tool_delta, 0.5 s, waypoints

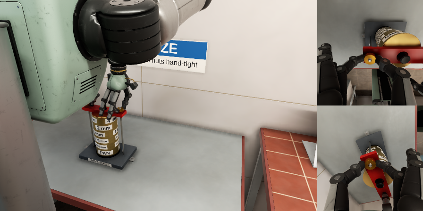R -150 392 792, -2 100 0, -58 -1 -81, 19, tips 0 -19 144, 23 82 144, 0 18 146, -23 80 144. L -297 393 845, -1 100 0, 91 1 -41, 19, tips 0 19 145, 23 -87 141, 0 -18 146, -23 -85 142. Base. Camera 650, 1 43 90, 100 -1 0

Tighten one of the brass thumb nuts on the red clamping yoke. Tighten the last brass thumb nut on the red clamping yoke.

R500500500500501535503t500498500i500501499m500501500r500500501 L500500500500500535503t500502500i500500500m500499500r500499500 B500500500
